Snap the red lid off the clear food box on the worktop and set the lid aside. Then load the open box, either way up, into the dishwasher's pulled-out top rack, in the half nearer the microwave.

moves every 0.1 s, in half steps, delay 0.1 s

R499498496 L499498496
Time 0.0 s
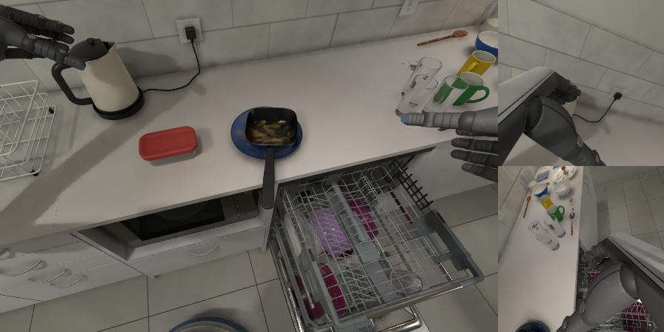C555 R589586331463562570591540513136t521485675i530648677m506649678r482650673l460647646e625581189 L396577385570559540553495415136t521515675i530352677m506351678r482350673l460353646e322625275

hold
Ri501500500m501500500r500485502l500497502
R502498498i503500500m502500500r501441491l502469509 L502496498
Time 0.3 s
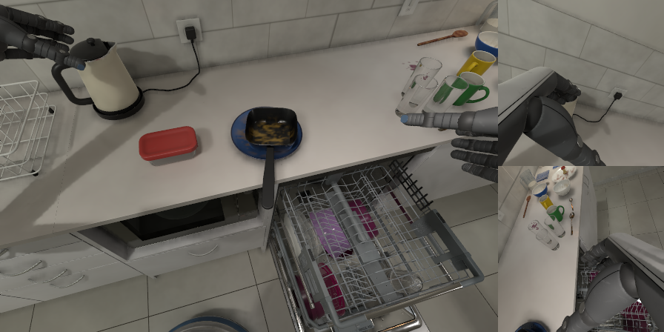C555 R588586331463562570591540513136t521485675i530648677m506649678r482649673l460647646e625581189 L396577384570559540553495415136t521515675i530352677m506351678r482350673l460353646e322625275

Rm503500500r502416458l509424494
Ri503501500r503428424l511413455
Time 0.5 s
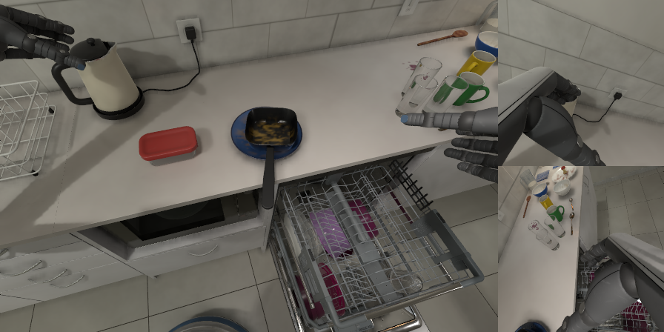C555 R589586331463562570591540513136t521485675i532648677m507649678r483610671l461628653e625581189 L396577385570559540553495415136t521515675i530352677m506351678r482350673l460353646e322625275

Rr501466432l506444432
Rr501493463l502483450
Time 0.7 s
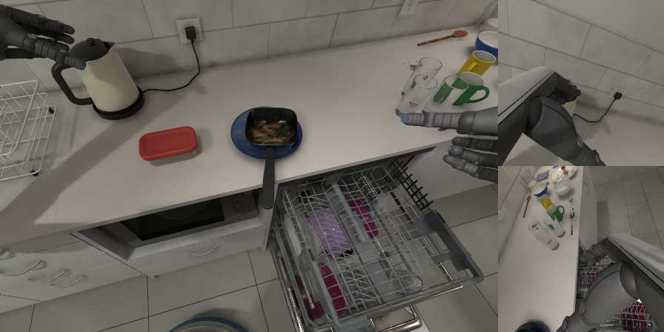C555 R589586331463562570591540513136t521484675i533649677m509649678r485558615l469559624e625581189 L396577385570559540553495415136t521515675i530352677m506351678r482350673l460353646e322624275

Rr501500491l501500480
Ri500499500r501500498l501501494
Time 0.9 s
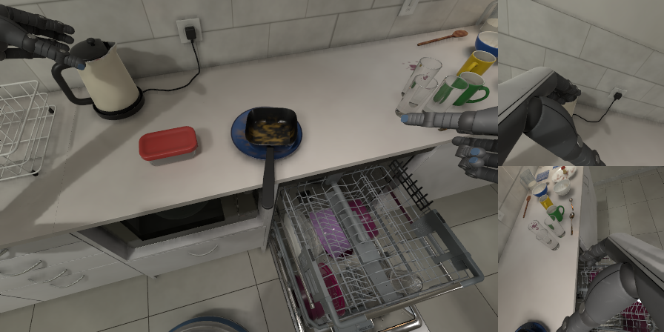C555 R589586331463562570591540513136t521484675i534648677m509649678r485557595l469555590e625581189 L396577385570559540553495415136t521515675i530352677m506351678r482350673l460353646e322624275

R482506500502494500500t500504501i500496501m500496500l501501495 L510502498500502502500t500497501i500503501m500504500r500504500l500503501
R450516504505486497500t500507502i500494501m500493500 L526510499497504505500t500496501i500505501m500505500r500505500l500503502
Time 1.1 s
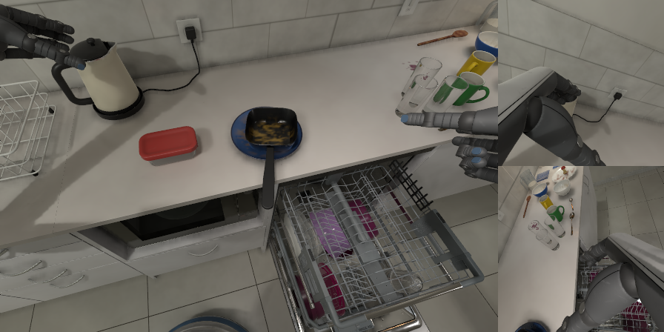C555 R588586331463562570591539513136t521484675i534645678m509649678r486557595l470555587e625581189 L396577385570559540553495415136t521515675i530352677m506351678r482350673l460353646e322624275

R422526508507480496500t500510501i500494499m500490500 L540516498495506507500t500496501m500505500r500505500
R409530513509476496500t500506500i500497498m500495500 L549520498496508509500t500496501i500505500m500505500r500505500
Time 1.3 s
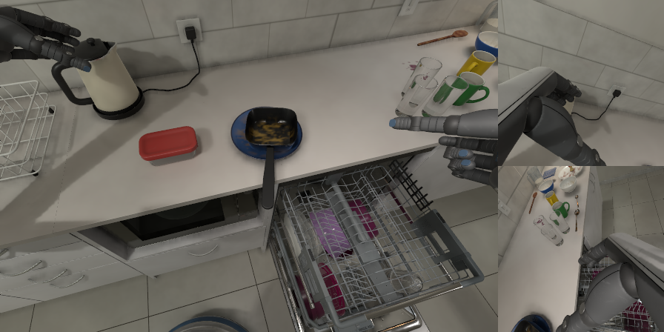C555 R582588332460561568590538520130t521489677i533638680m509644678r486557594l470555585e624582190 L400579385569561538552495414135t522512676i530356678m506355678r482354673l460355647e322624276

R401534513509474494500t500504500m500495500 L554524497494510511500t500494501i500502500m500501500r500504500l500502501
R401534513511474494500t500503500i500502499m500496500 L558526494494510511500t500480503i500509502m500505500l500503502
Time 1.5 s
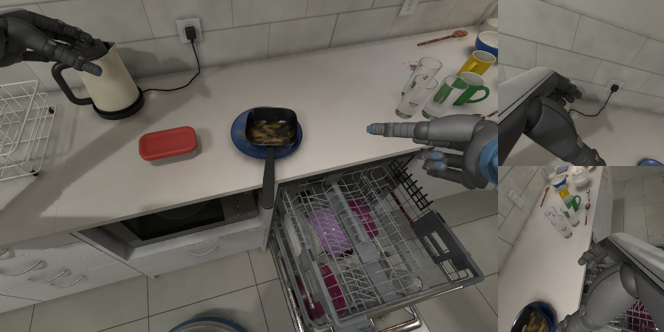C555 R571592334455560566589535529122t522494677i533636678m509640678r486557594l470555585e623585192 L405582385568564535549496413131t521510677i530359678m506358678r482357673l460356648e321621278

R400534511511472496500t500502500i501500500m500499500 L556528492494510511500t500498500i500501500m500502500l501500500
R400536511509472496500t500507501i500496501m500498500r500500498l500500498 L555530490495510513500t500493501i500506501m500504500l500502501e487460533
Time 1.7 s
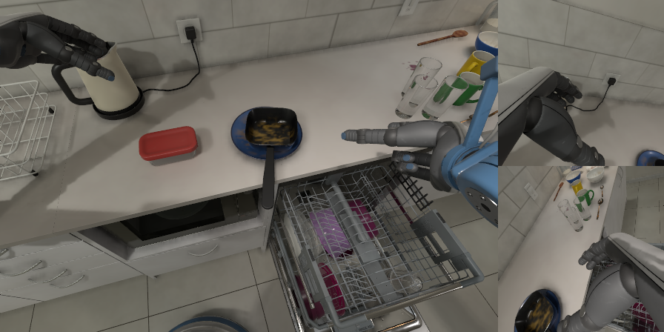C555 R560595335450559564587532538120t522496677i533637678m509637678r486557594l470555585e621589194 L411585384566568531546496411117t522500679i530362679m506359678r482359673l460358648e320618282

R401532513509472496500t500501500i500499500r500500499l500500499 L554532486493510516500t500486501i500509501m500506500
R401534513509474496500 L552536485493512516500t500505499i500497499m500499500
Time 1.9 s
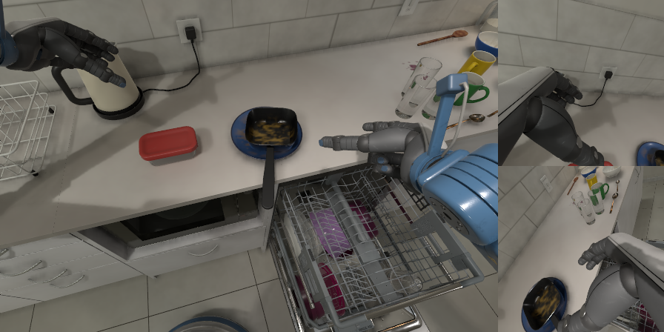C555 R549599336445558560583529548116t522499677i534635678m509637678r486557593l470555584e619593197 L417589383563572527543496410117t521501678i530364679m506361678r482359673l461358649e319615285

R401534513511474496500r500500501 L548536486493512516500t500510498m500498500
R401534513511474496500 L546538484494510518500m500496500
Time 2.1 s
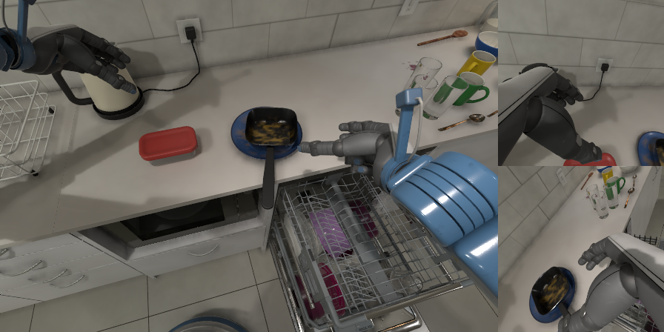C555 R538603338440557556578526557117t522498677i534636678m509636678r486557593l469555584e617596200 L422593382560577523539496408111t521497679i530365679m506362678r482359673l460359649e318610289

R401534515509472496500t500499500 L543540481494508518500
R403534514509472496500 L541542479494510520500
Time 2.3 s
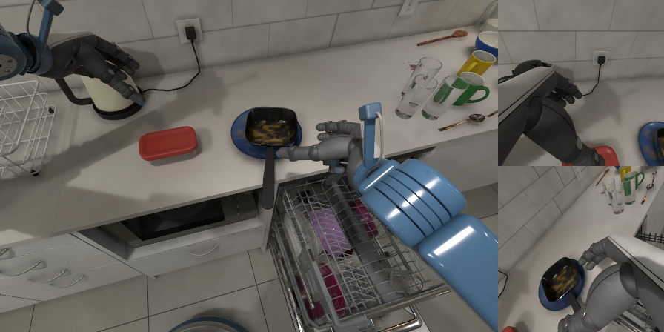C555 R527607340436556552573522565117t522498677i534636678m509636678r486557594l469555584e614600204 L427598380555581519537496407125t521506677i530360678m506360678r482359673l460359649e317606293

R401534515509474496500 L534544478494510520500
R401534513511474496500 L528544480494508520500
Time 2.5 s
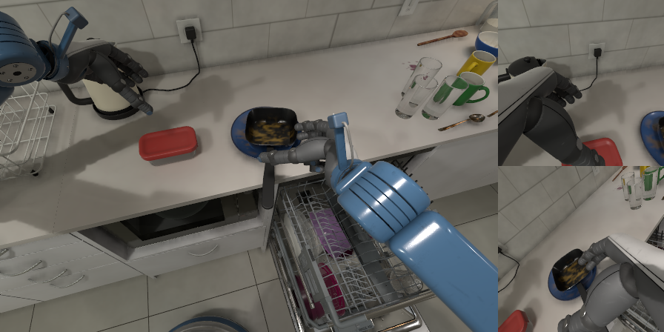C555 R517611341432556547566518573118t522497677i534636678m509636678r486557594l469555584e611604208 L431603378550585515534497406125t521507677i530360678m506360678r482359673l460359649e318602297

R399532513511474496500 L522544479496508519500
R401532515509474496500 L518544478496508521500e514488528
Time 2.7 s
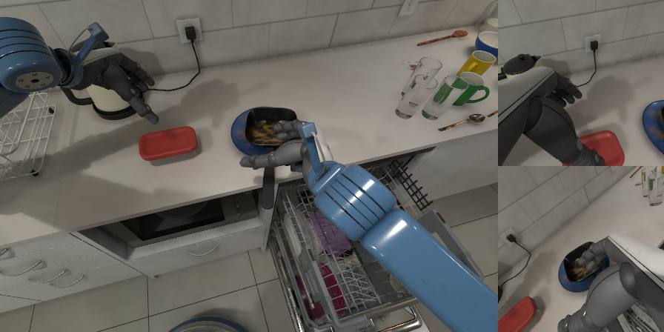C555 R506614343429556542559514580118t522497677i534636678m509636678r486557594l469555584e607607213 L433609376544589512532497405125t521507677i530360678m506360678r482359673l460359649e319599300

R401532515509474496500 L512544477494508522500e518494527
R401532515509474496500 L507544476494506522500e519502523
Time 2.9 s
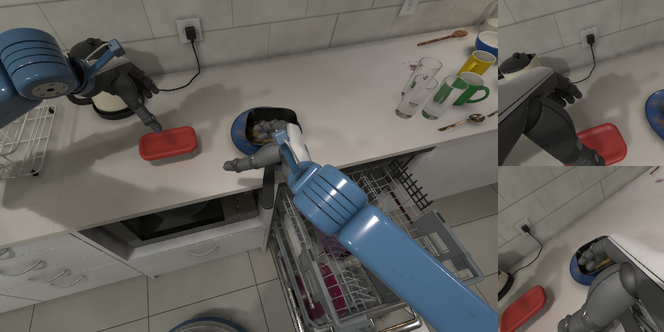C555 R495618344426556537551511586118t522497677i534636678m509636678r486557594l469555584e603610217 L434614374537593510529499404126t521507677i530360678m506360678r482359673l460359649e320598303

R401534515509474496500 L501544477496504519500
R403530514511474494500 L497540478496504519500
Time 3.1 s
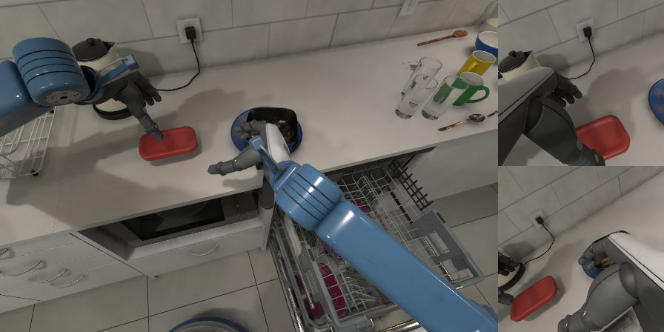C555 R484622346423556531542507591118t522497677i534636678m509636678r486557594l469555584e599612222 L434619372529595507528499404126t521507677i530360678m506360678r482359673l460359649e322598305

R415528512509478494500 L494536481495504517500
R431522511507482496500 L493530485497504515500
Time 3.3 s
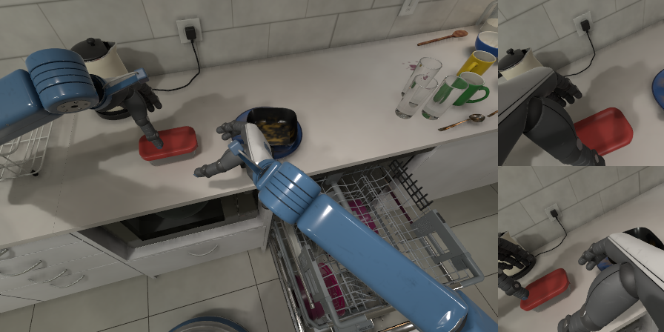C555 R473625347422557526533503594118t522497677i534636678m509636678r486557594l469555584e594613228 L433624370523597506527499404126t521507677i530360678m506360678r482359673l460359649e323599306

R457514507504490499500 L496518489498502511500
R482504502502496500500 L498506492
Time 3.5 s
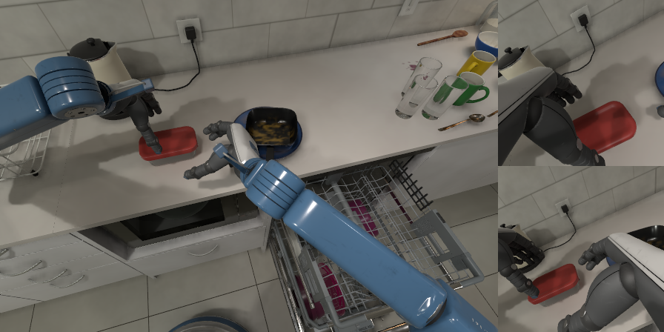C555 R466628348421557522527500596118t522497677i534636678m509636678r486557594l469555584e590614232 L432627369518598505526500403126t521507677i530360678m506360678r482359673l460359649e324599307

hold
hold
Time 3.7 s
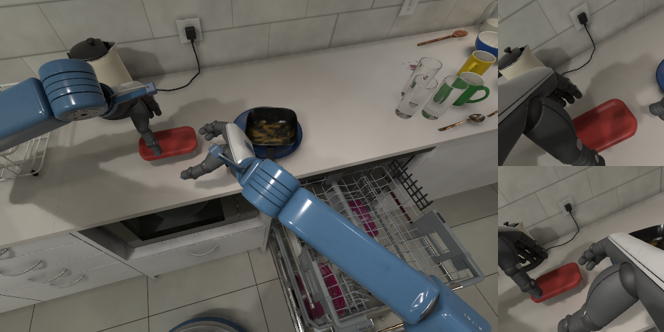C555 R465628349421558521526500597118t522497677i534636678m509636678r486557594l469555584e589614234 L432628369517598504526500403126t521507677i530360678m506360678r482359673l460359649e324599307

hold
hold
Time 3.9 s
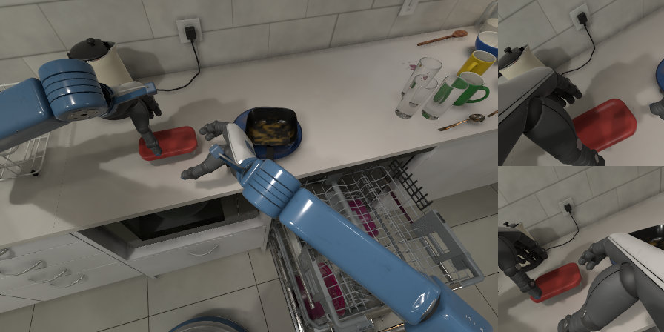C555 R465628348421558522526500596118t522497677i534636678m509636678r486557594l469555584e589614234 L432627368517598504526500403126t521507677i530360678m506360678r482359673l460359649e324599307

R502498498
L501494496
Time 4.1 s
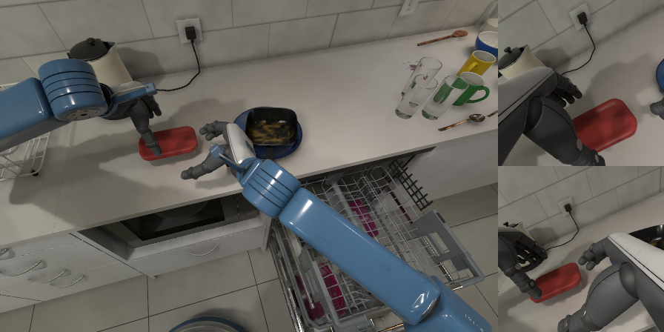C555 R465628349421558522526500596118t522497677i534636678m509636678r486557594l469555584e589614234 L432627369517598504526500403126t521507677i530360678m506360678r482359673l460359649e324599307

R501496496
hold
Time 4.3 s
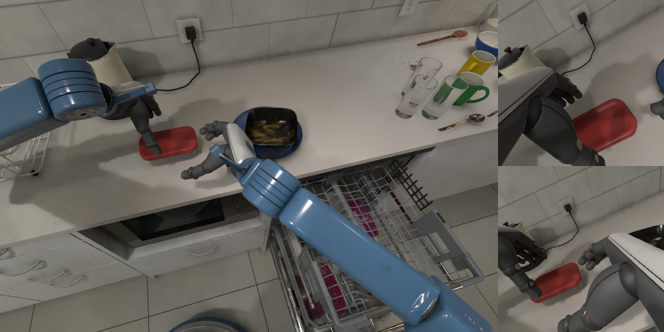C555 R465628349421558522526500596118t522497677i534636678m509636678r486557594l469555584e589614234 L432627368517598504526500403126t521507677i530360678m506360678r482359673l460359649e324599307

hold
L502500498i500501500l500497499
L507514503t500497500i500504500m500504500r500504500l500499500
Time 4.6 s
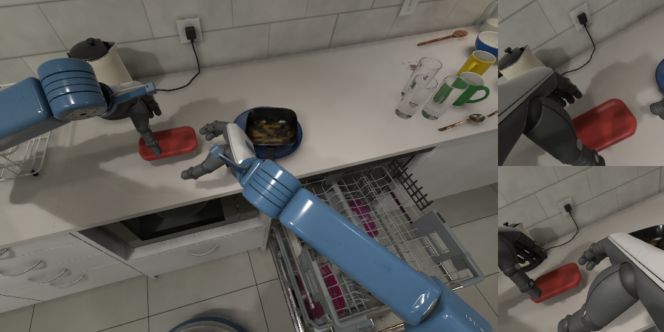C555 R465628348421558522526500596118t522497677i534636678m509636678r486557594l469555584e589614234 L432627368517598504526500403126t521507677i530360678m506360678r482359673l460359649e324599307

L512530508t500496500i500506500m500505500r500505500l500502501
R502498498 L517540511t500496500i500505500m500505500r500505500l500504502
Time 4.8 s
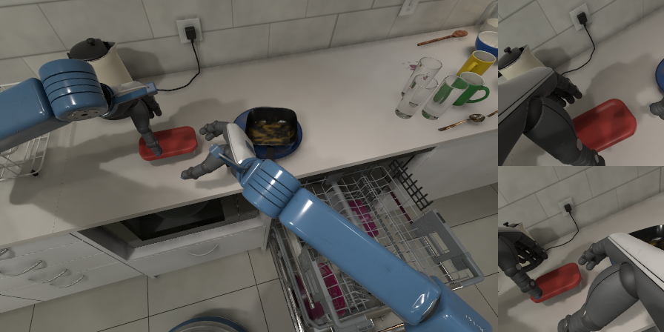C555 R465628348421558522526500596118t522497677i534636678m509636678r486557594l469555584e589614234 L433628369517598504526500403124t521506677i530361678m506360678r482359673l460358648e325600307

L516540509t500496500i500505500m500505500r500505500l500502501
L511536506502498502500t500496500i500505500m500505500r500505500l500502501
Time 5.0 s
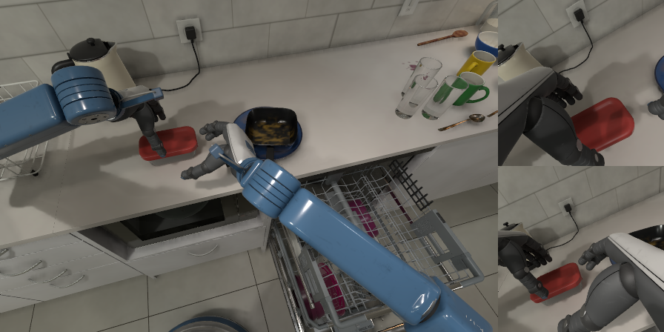C555 R465628348421558522526500596118t522497677i534636678m509636678r486557594l469555584e589614234 L434633370517598504525500403117t522503677i530366678m506364678r482363673l460360650e326603307

L508532500t500496500i500505500m500505500r500505500l501503501
L506524499t500496500i500505500m500505500r500505500
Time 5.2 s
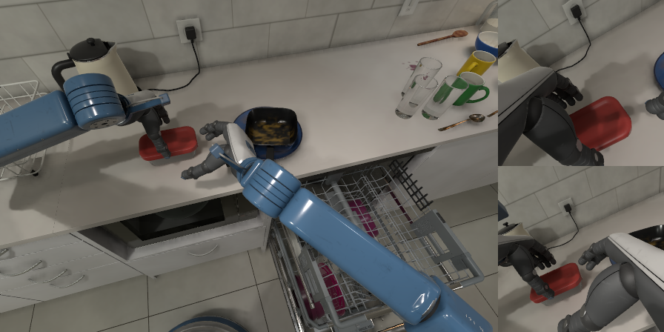C555 R465628349421558522526500596118t522497677i534636678m509636678r486557594l469555584e589614234 L436637371516599504526500403111t522501677i530369678m506367678r482366673l460361650e328606307

L505520497t500496500i500506500m500505500r500505500l500502501
L504514499i500506500m500505500r500505500
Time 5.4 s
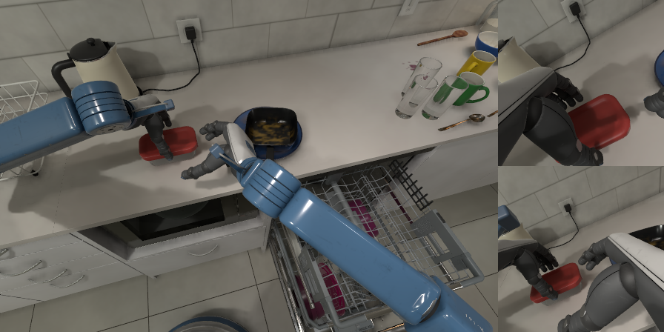C555 R465628349421558522526500596118t522497677i534636678m509636678r486557594l469555584e589614234 L436640372516599505526500403106t522498677i530372678m506370678r482369673l461364651e329607306

L504512497t500497500i500506500m500505500r500505500l500503501
L502506498t500501500i500505500m500505500r500505500l500502501
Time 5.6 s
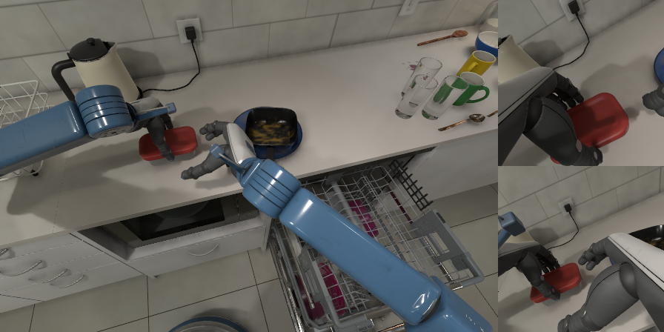C555 R465628348421558522526500596118t522497677i534636678m509636678r486557594l469555584e589614234 L437642372516599505526501403100t522496677i530376678m506374678r482373672l460364651e329608305

Li500505500m500505500r500505500l500502501
Li500501500m500505500r500505500l500502501
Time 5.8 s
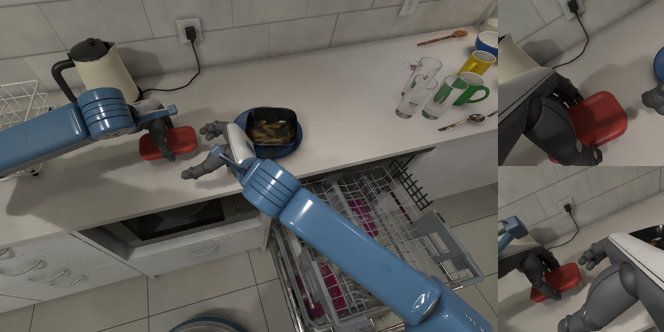C555 R465628349421558522526500596118t522497677i534636678m509636678r486557594l469555584e589614234 L437643372516599505526501404097t522495677i530378678m506377678r482376672l461366652e329609305

Li500499500m500505500r500505500
Lt500501500m500505500r500505500l500504502
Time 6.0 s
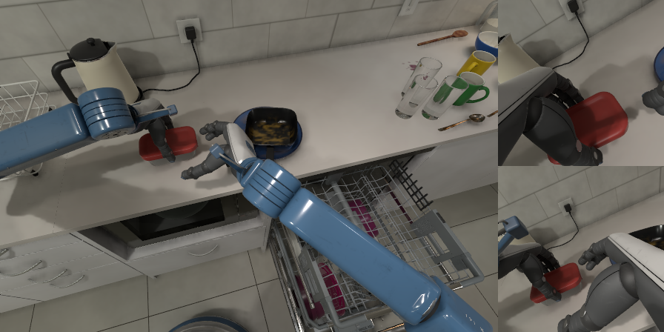C555 R465628349421558522526500596118t522497677i534636678m509636678r486557594l469555584e589614234 L437643372516599505526501404096t522497677i530380678m506379678r483379672l461367653e329608305

Lt500483501i500509500r500505500l500506502
Lt501464499i500519499m500507499l500509502
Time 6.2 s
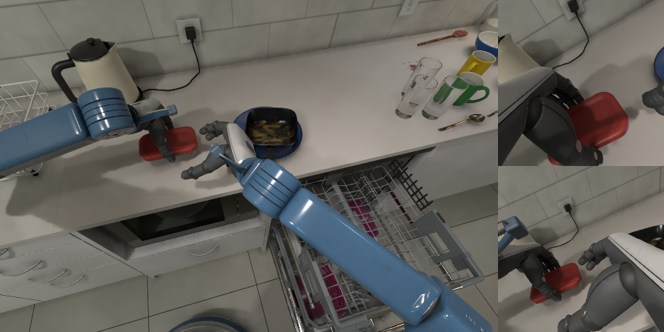C555 R465628349421558522526500596118t522497677i534636678m509636678r486557594l469555584e589614234 L437643372516599505526501404097t522498677i530379678m506381678r483381673l461369653e329608305

Lt502448494i499526497m500511498r500506500l500510501
Ll500508500
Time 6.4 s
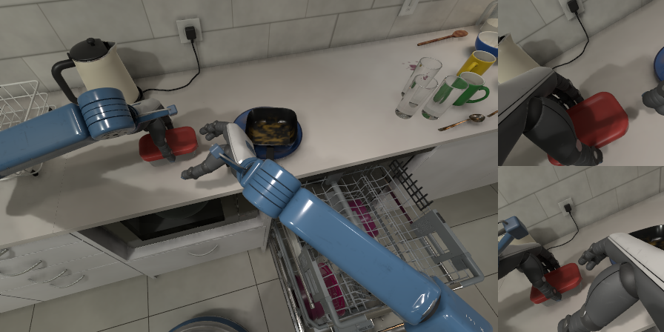C555 R465628348421558522526500596118t522497677i534636678m509636678r486557594l469555584e589614234 L437643372516599505526501404092t522495677i530382678m506382678r482382673l461374655e329608305

Lt501451493i499526497m500514497l500506500
hold
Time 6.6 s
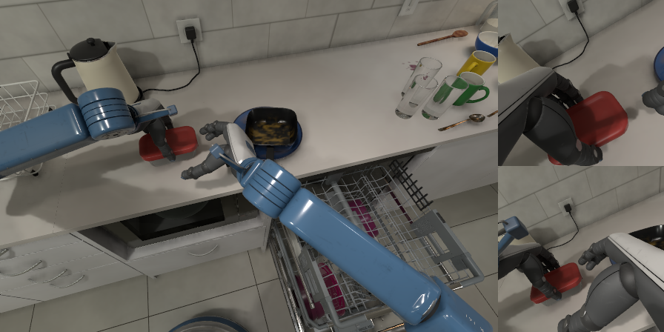C555 R465628348421558522526500596118t522497677i534636678m509636678r486557594l469555584e589614234 L437643372516599505526501404091t523493677i529381678m506381678r482382673l461381655e329608305

Ll500502500
Li500527497r501507499
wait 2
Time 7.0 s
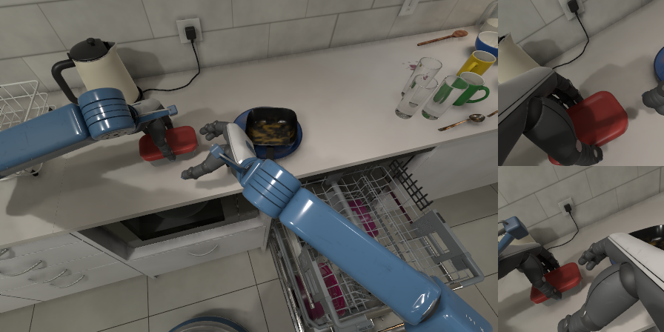C555 R465628349421558522526500596118t522497677i534636678m509636678r486557594l469555584e589614234 L437643372516599505526501404091t523494677i529382678m505382678r482382673l461383655e329609305

Rt500502500i500497500m500496500 L502490481500516500500t499451494l500502500e477474499
Rt500504500i500495500m500495500 L503484465500532500500
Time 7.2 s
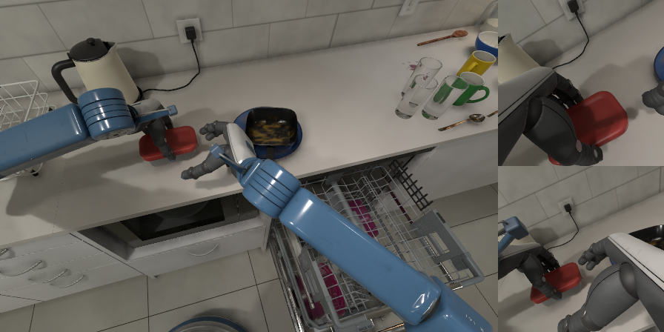C555 R465628349421558522526500596118t522497677i534636678m509636678r486557594l469555584e589614234 L437643372516599505525501403091t523494677i529382678m505382678r482382673l461383655e329608305

Ri500495500m500495500 L503484456500538498500
Rt500504500i500495500m500495500 L503490456500538498500
